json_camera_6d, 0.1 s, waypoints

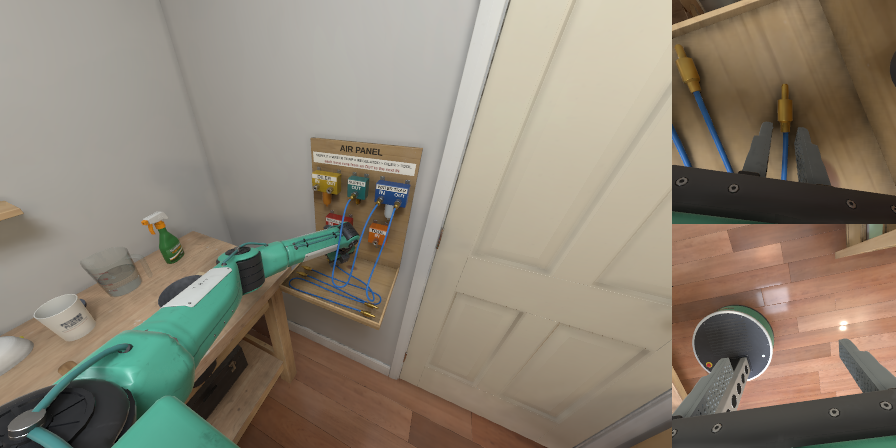R 536 307 193, 0 85 52, 90 23 -37, 110. L -4 164 958, -20 60 77, 84 -29 45, 24. Base. Head 26 32. Camera 669, 0 -85 -53
{"right": {"position": [0.536, 0.307, 0.193], "rotation": [0.432, -0.473, 0.768, 0.902, 0.227, -0.368], "gripper": 0.110}, "left": {"position": [-0.004, 0.164, 0.958], "rotation": [-0.496, -0.743, 0.449, 0.845, -0.292, 0.448], "gripper": 0.024}, "base": [0.000, 0.000, 0.000], "head": [0.446, 0.550]}

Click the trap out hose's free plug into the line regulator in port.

{"right": {"position": [0.537, 0.307, 0.193], "rotation": [0.432, -0.474, 0.768, 0.902, 0.226, -0.368], "gripper": 0.110}, "left": {"position": [-0.004, 0.172, 0.966], "rotation": [-0.486, -0.748, 0.453, 0.852, -0.290, 0.436], "gripper": 0.024}, "base": [0.001, 0.000, -0.001], "head": [0.439, 0.553]}
